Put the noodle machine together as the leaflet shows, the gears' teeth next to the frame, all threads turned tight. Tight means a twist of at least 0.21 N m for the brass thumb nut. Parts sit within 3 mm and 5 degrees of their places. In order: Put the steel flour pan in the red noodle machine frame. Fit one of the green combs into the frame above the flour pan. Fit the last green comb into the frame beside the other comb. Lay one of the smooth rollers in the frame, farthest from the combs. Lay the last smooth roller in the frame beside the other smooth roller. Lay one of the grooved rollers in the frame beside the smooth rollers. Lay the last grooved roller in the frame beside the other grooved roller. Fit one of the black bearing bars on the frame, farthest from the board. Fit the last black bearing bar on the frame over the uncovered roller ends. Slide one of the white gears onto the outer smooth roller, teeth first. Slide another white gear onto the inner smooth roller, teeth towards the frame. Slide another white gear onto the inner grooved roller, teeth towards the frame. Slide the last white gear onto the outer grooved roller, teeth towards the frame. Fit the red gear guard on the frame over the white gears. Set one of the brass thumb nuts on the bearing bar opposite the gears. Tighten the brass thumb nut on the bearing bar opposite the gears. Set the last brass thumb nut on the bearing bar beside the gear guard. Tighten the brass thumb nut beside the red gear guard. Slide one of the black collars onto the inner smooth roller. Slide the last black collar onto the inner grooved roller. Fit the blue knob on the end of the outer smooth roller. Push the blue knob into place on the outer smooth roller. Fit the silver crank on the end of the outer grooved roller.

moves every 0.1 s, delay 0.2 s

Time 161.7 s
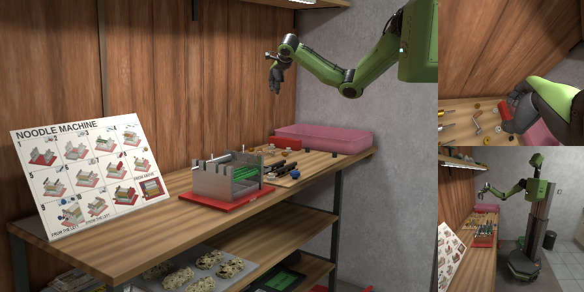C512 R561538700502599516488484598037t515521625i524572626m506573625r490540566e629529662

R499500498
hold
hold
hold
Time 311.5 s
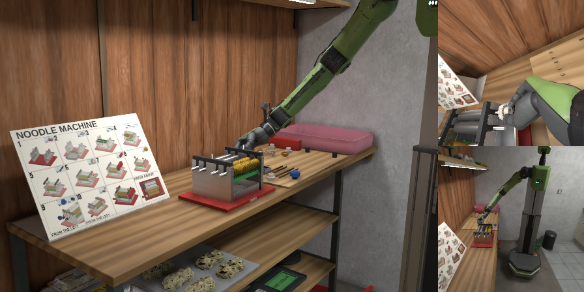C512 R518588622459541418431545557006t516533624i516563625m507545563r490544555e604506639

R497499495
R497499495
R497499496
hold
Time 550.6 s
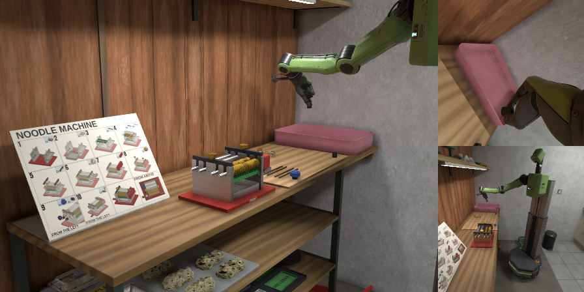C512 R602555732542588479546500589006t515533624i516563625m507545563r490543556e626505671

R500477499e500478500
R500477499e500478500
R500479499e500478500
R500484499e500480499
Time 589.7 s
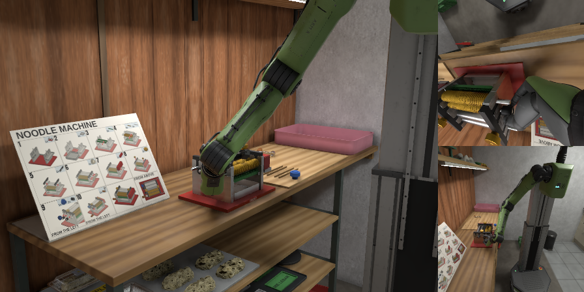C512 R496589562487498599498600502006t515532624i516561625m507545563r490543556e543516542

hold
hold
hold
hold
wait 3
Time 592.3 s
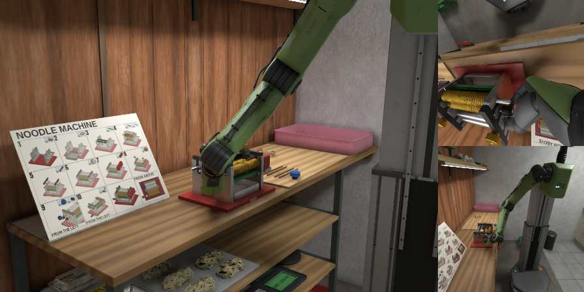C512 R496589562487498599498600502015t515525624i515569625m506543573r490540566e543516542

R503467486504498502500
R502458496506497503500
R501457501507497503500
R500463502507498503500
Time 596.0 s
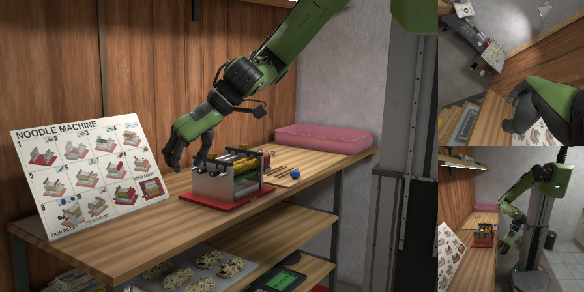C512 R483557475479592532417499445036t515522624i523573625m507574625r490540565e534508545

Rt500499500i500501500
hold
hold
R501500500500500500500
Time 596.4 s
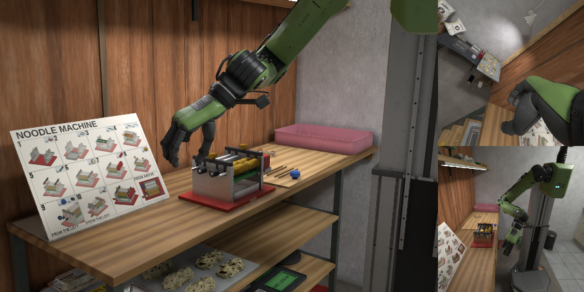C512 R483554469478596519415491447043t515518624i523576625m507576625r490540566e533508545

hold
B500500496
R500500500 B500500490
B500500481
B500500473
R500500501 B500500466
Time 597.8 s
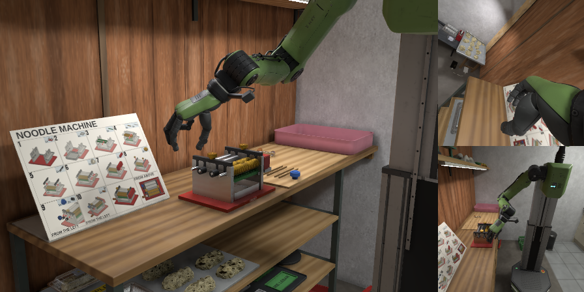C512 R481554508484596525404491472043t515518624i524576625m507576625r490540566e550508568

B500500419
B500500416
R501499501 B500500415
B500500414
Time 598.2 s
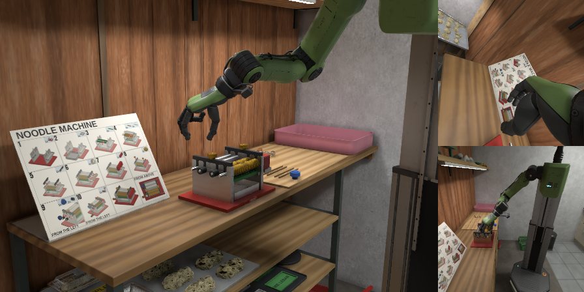C512 R488554539490596527401491495043t515518624i523576625m507576625r490540566e568508582

B500500413
B500500414
B500500415
B500500416
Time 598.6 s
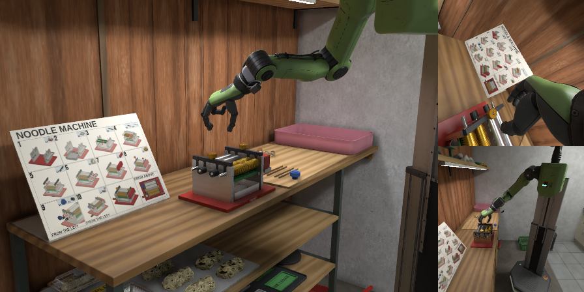C512 R503554572497596529402491520043t515518624i523576625m507576625r490540566e592507593

B500500419
B500500422
B500500427
R499500499 B500500430
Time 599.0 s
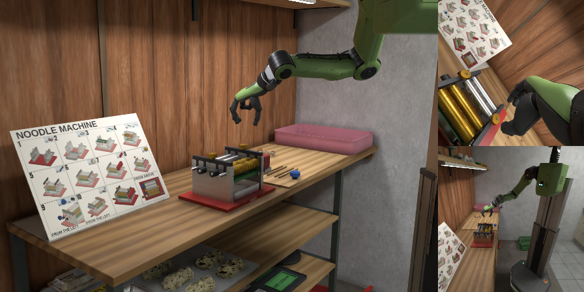C512 R523554596504596529409491541043t515518624i523576625m507576625r490540566e617507597

B500500436
B500500441
B500500447
B500500453
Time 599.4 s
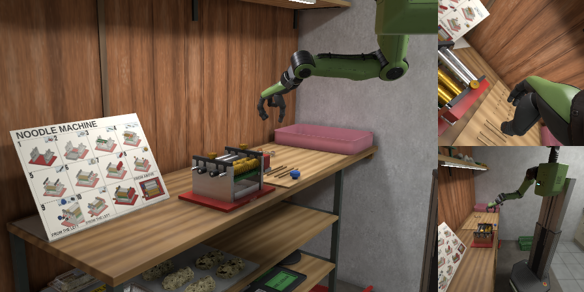C512 R549554616510596527421491561043t515518624i523576625m507576625r490540566e638508596

B500500460
R499499500 B500500467
B500500474
B500500482
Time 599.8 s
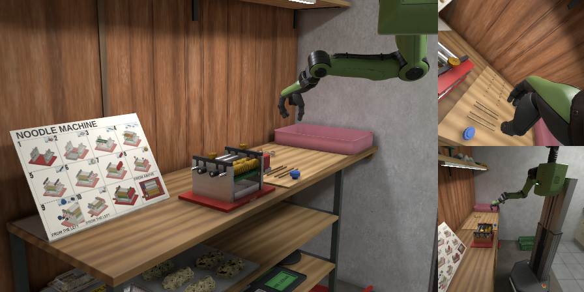C512 R567554625514596526431491571043t515518624i523576625m507576625r490540566e652508593

R498500499 B500500490
hold
hold
R500500500
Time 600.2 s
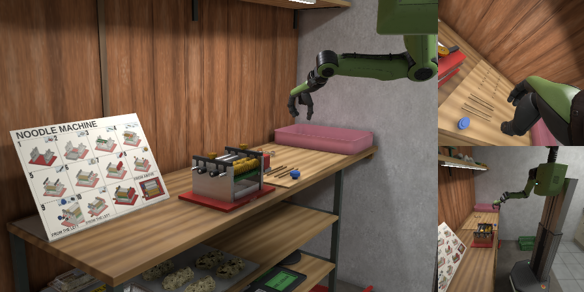C512 R574554628515596525435491575043t515518624i523576625m507576625r490540566e657508590

hold
hold
R500501500
R500506500e500506500
R500514499e500515500
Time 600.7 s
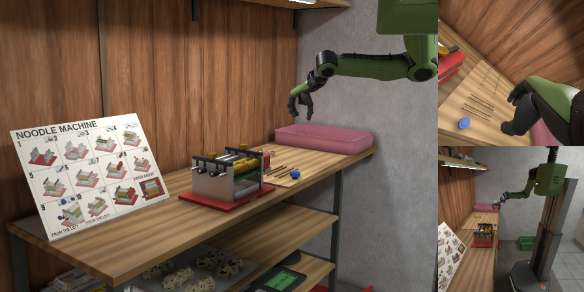C512 R574554628516596525435491575043t515518624i523576625m507576625r490540566e657508590

R500522499e500522500
R499527500e499525498
R499529500e499526497
R500527499e500524498
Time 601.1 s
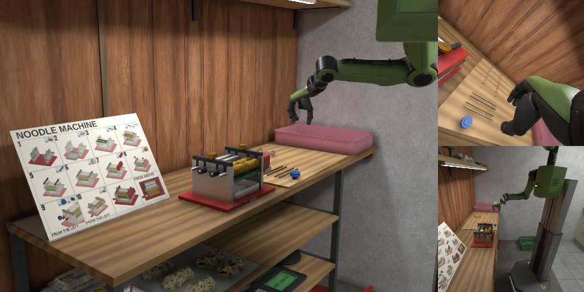C512 R574559628516596525435491575043t515518624i523576625m507576625r490540566e657513590

R500524499e500523499
R500522499e500522500
R500520499e500522501
R500515499e500519502
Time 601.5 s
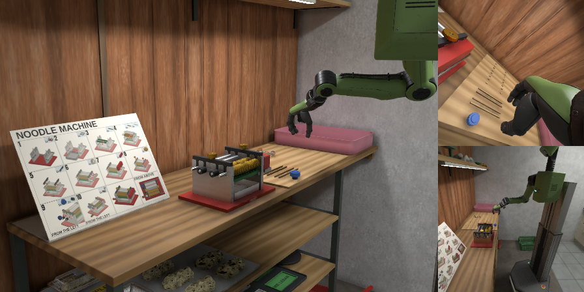C512 R574571628516596524435492575043t515518624i523576625m507576625r490540566e657524590

R500507500
hold
hold
hold
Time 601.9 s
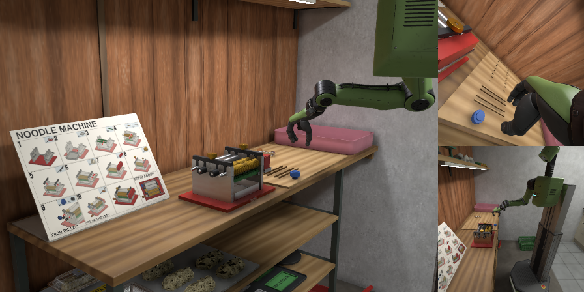C512 R574577628516596525435491575043t515518624i523576625m507576625r490540566e657532590

hold
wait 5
R500501500
hold
hold
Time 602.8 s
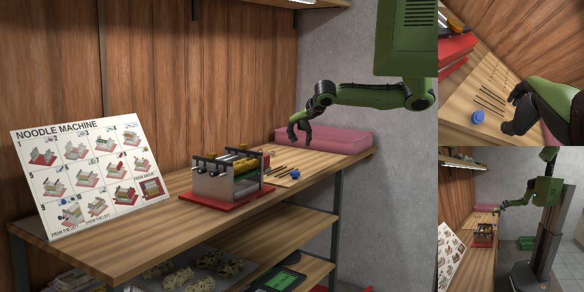C512 R574577628516596525435491575043t515518624i523576625m507576625r490540566e657531590

hold
R498512499498500500500
R495526499496500500500
R492535499494501500500
R492538498494502500500
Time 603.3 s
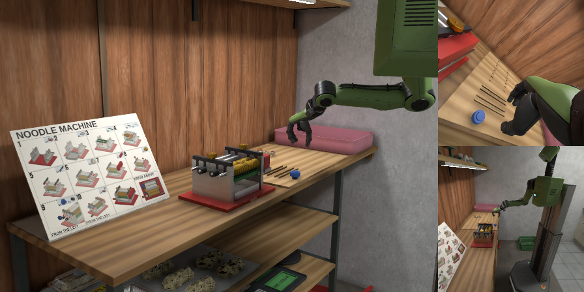C512 R573579628516596524435492575043t515518624i523576625m507576625r490540566e656532589

R493535498495501500500
R495530499496500500500
R498525499498497500500
R500523499499495500500
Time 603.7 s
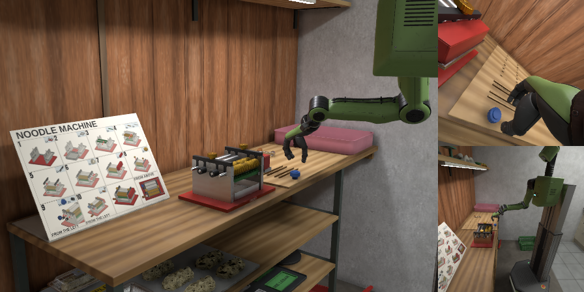C512 R570594627516598515436499577043t515518624i523576625m507576625r490540566e650540581

R500519500500495501500
R500514500500496501500
R500507500
hold
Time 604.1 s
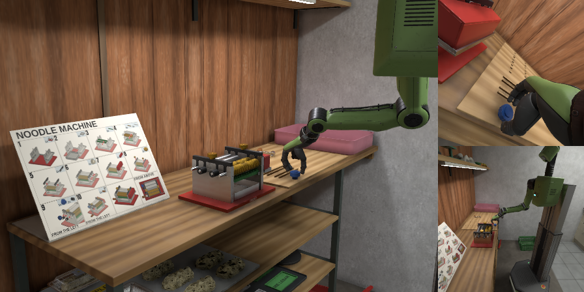C512 R570604627515598514432500573043t515518624i523576625m507576625r490540566e648543578

hold
Rt500504500i500496500m500496500
Rt500505500
Rt500505500i500496500m500495500
Rt500504500i500496500m500496500
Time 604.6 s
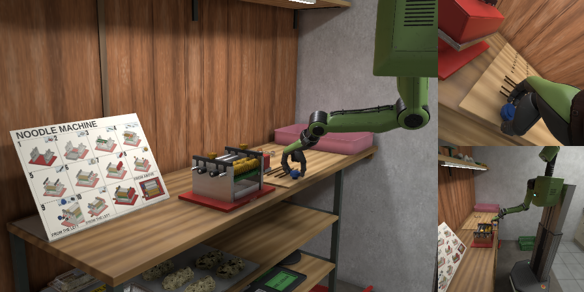C512 R570606627515598514430500572042t515518624i523575625m507575625r490540566e648543577

Rt500504500i500496500m500496500
Rt500499500i500496500m499500500
Rt500499500i500499500m500501500
Rt501510498i500497500m500496499r500500499
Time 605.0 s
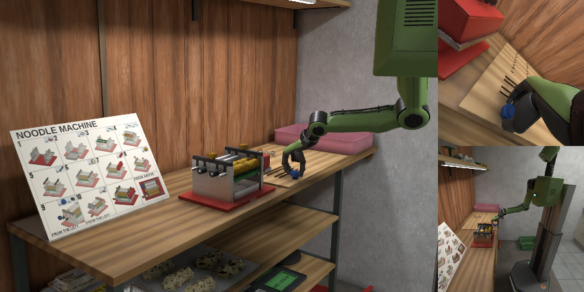C512 R570606627515598514430500572032t515523625i524570625m507570625r490540566e648543577

Rt502521495i499493498m500491497r500500497
Rt501515496m500492497
Rt501515496i499492498m500491497r500500497
Rt501516496i499491498r500500497
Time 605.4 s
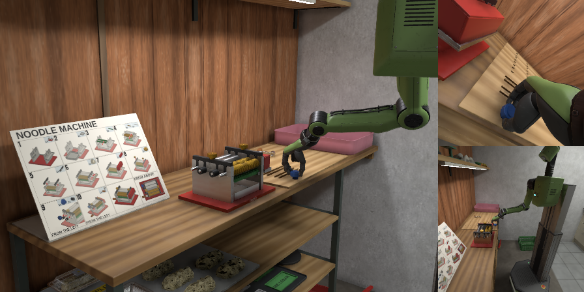C512 R570606627515598514430500572029t515525624i524569625m506570625r490540565e648543577

Ri499492498r500500497
Rr500500497
Rr500501497
R500498500
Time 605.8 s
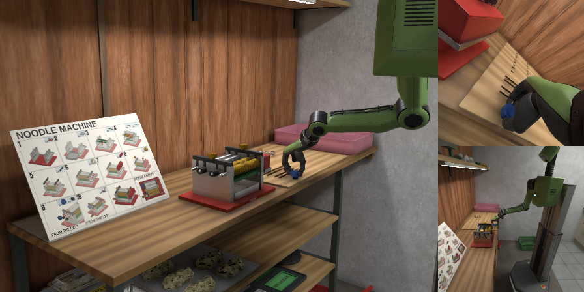C512 R570606627515598514431500572029t515525624i524568625m507569625r490540561e648543577

R500487500500503500500r500501498
R500474500500507500500
R499462500500512500500r500501498
R499456500500515499500
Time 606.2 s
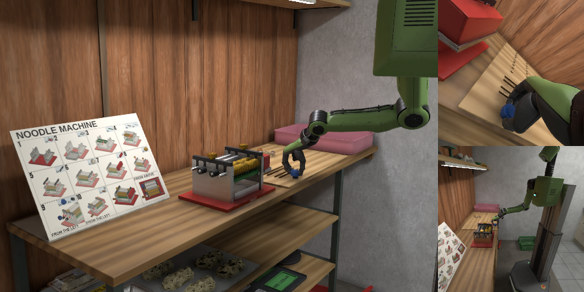C512 R570604627515598514432500573029t515525624i524568625m507569625r490541558e649543578

R499457501500515499500t501518495i499492498r500501499
R499462501500514500500t501521494i499491498m499490497
R500470501500512500500t502523493i499489497m499489496
R501478500500510500500t502521494i499490497
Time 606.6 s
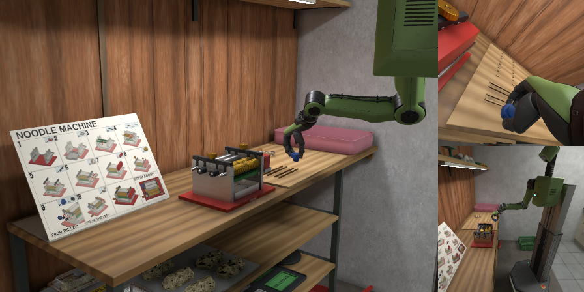C512 R570587627518598511447500585029t515525624i524568625m507569625r490543556e647540583

R500488500t502518495i499492498m500491497
R500496500500502499500t502516496
hold
R500500500
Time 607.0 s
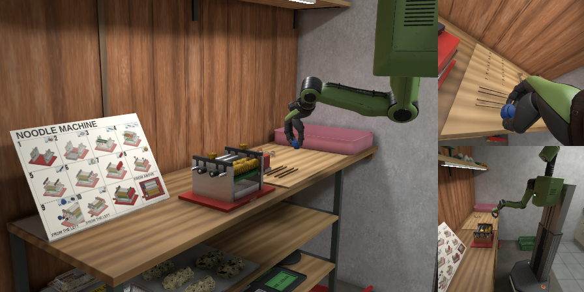C512 R570577627518598509459500591028t515525624i524568625m506569625r490543556e644540587

hold
R500495500e500496500
R500488500e501488500
R500480500e500481500
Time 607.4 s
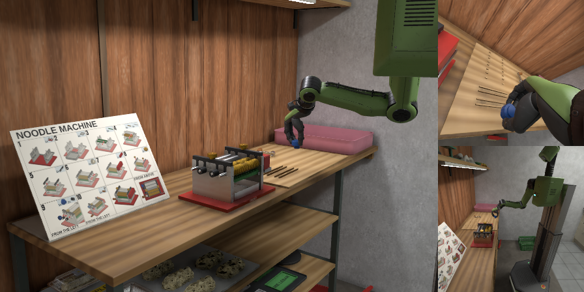C512 R570577627519598508460500592028t515525624i524568625m506569625r490543556e643540587

R500474500e500477501
R500472500e500476502
R500474500e500477501
R500476500e501477500
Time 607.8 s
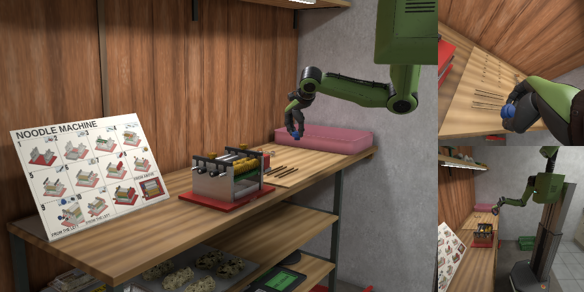C512 R570568627519598509460500592028t515525624i524568625m506569625r490543556e643533587

R500477500e501477500
R500478500e501478500
R500483500e502478498
R500490500e502486498
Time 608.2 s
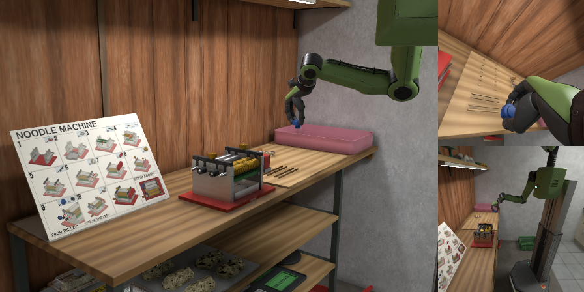C512 R570558627519598509460500592028t515525624i524568625m506569625r490543556e643523587

hold
hold
hold
hold
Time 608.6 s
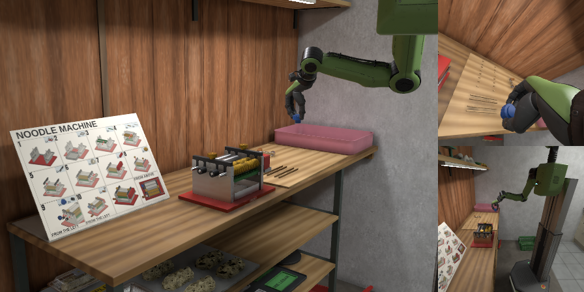C512 R570554627519598508460500592028t515525624i524568625m506569625r490543556e643517587

R501501501500500499500
R509507509500500493500
R519513520500499486500
R530519531499499478500
R540521539497499473500t502518495
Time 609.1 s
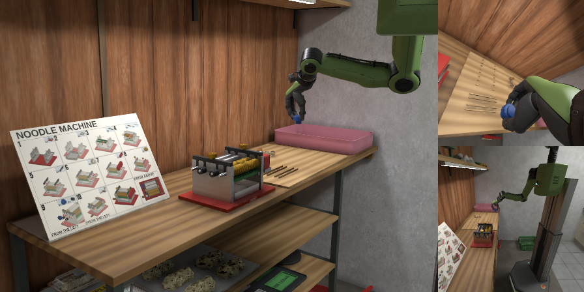C512 R571555628523597508460502592028t515525624i524568625m506569625r490543556e643517587

R552520543494499467500t502520494i498491497m499490497
R564516544491500464500t502523493i498489497m499489496
R573510542486501462500t503524493m500488496
R579503536482502463500
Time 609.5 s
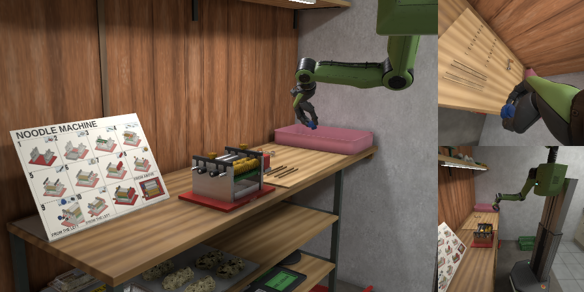C512 R589563643558582505463521590028t515525624i524568625m506569625r490543556e639514592

R582494528478504464500
R583487519474506468500
R577482508472508472500
R571478500472510477500
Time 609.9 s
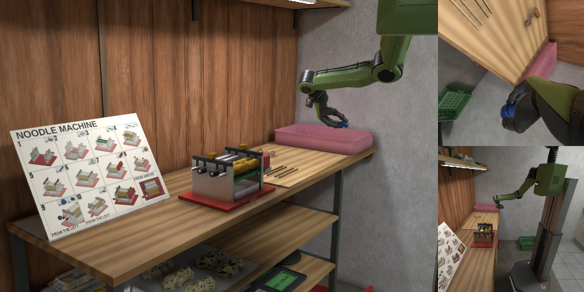C512 R622564658591539486487558580028t516526624i523568625m507569625r490543556e634509600

R558478494474510483500
R547480491477509488500
R536483490481508492500
R525486491486506495500
